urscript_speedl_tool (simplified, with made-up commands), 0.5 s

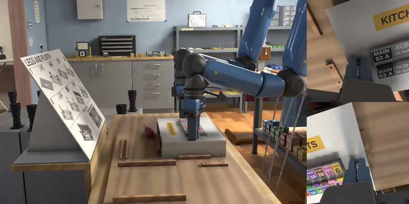R 112 331 1321, 0 100 1, 5 -1 100, 7. L 123 332 1063, -1 100 0, 43 0 90, 7. Base. Camera 414, 0 20 98, 100 1 0

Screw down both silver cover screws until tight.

right: speedl(in_tool([0.000, 0.000, 0.000, 0.01, 0.00, 2.18]), a=5)
right: rq_move(255)
left: speedl(in_tool([-0.001, -0.001, 0.000, -0.02, 0.00, 2.17]), a=5)
left: rq_move(255)
set_base([0.000, 0.000, 0.000])
